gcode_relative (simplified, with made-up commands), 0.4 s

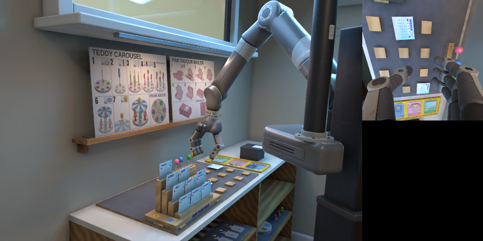R 606 170 130, 11 9 -99, 78 62 14, 50, tips 0 -38 176, 30 36 178, 0 36 178, -30 36 178. Base. Camera -671 697 478, 94 -30 -14, -30 -95 3

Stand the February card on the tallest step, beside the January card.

G91 G1 X70.1 Y-60.9 Z-21.9 A0.1 B-0.4 C0.1 S50.4
